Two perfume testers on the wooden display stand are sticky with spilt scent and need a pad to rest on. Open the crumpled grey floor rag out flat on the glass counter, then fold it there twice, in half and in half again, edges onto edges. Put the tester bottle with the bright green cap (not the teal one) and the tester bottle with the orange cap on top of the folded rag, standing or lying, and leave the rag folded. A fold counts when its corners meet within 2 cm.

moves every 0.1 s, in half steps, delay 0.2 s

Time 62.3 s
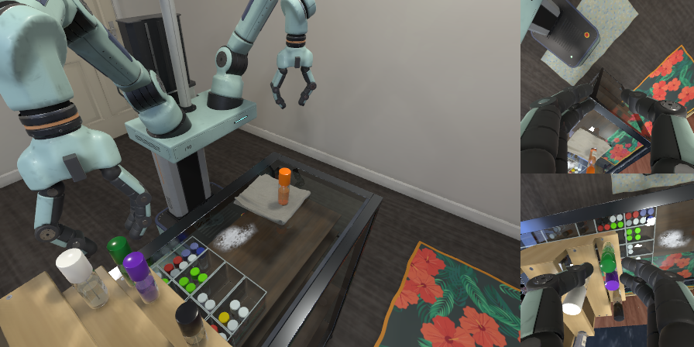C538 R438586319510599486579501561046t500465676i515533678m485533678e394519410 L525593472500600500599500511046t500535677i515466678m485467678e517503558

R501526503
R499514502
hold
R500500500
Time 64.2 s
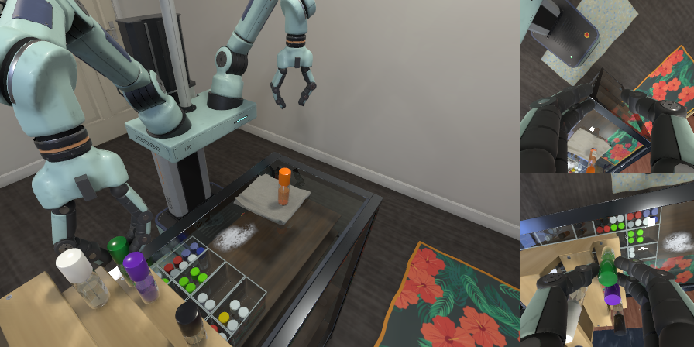C538 R438593319510598486579500561024t500475677i515520678m485522678e393519409 L525593472500600500599500511046t500535677i515466678m485467678e517503558

Rt500504499i500499500m500498500
Rt500508498i500497499m500496499
R500498500t500509498i500497498m500495499
R500490500i500495498
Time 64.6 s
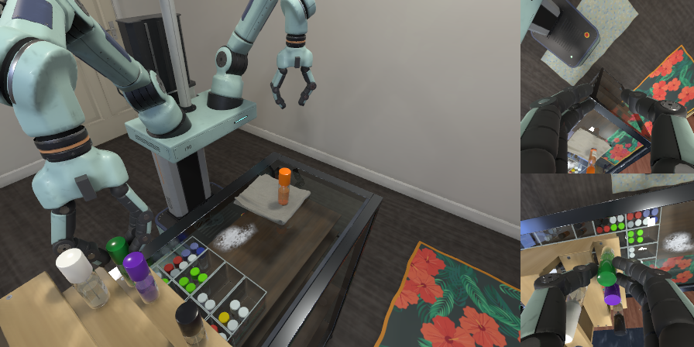C538 R438593319510598486579500561023t500474676i515518678m485522678e393519409 L525593472500600500599500511046t500535677i515466678m485467678e517503558

R503480503t500508497i500494497m500494498
R513470517t500509497i500492497m500492497
R528468536i500493497
R548474560t500510496i500492497m500491497
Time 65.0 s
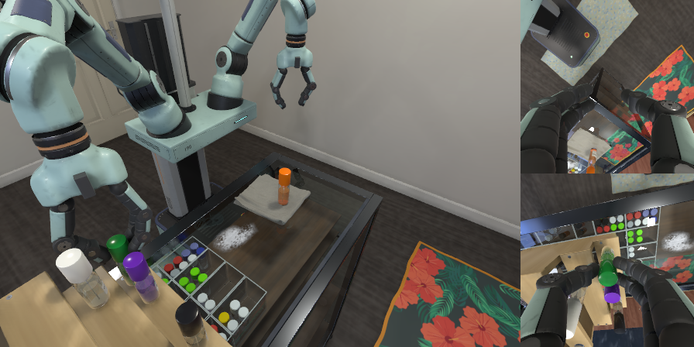C538 R438590320510598486579500561020t500477676i515518678m485522678e394518411 L525593472500600500599500511046t500535677i515466678m485467678e517503558

R564484581t500512496i500491497m500491497
R573494592t500513495i500490496m500490496
R574502595
R574508595i500489496m500489496
